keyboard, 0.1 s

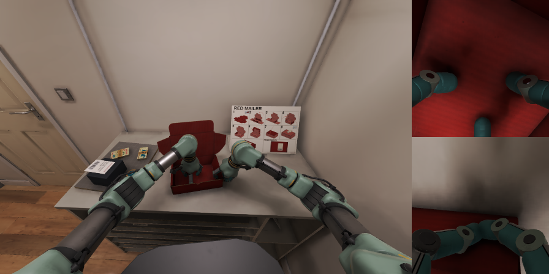R 82 594 431, -26 94 20, -41 8 -91, 9, tips 0 -5 144, 6 1 146, -22 14 145. L -76 618 445, 0 100 1, -90 -1 43, 55, tips 0 36 145, 29 -17 144, -32 -16 145. Base. Camera 634, 0 61 79, 100 0 0

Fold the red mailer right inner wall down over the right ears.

R> e1 l1 z21 thumb 0 2 -2 index -2 -1 -4 middle 2 -1 -3 L> z9
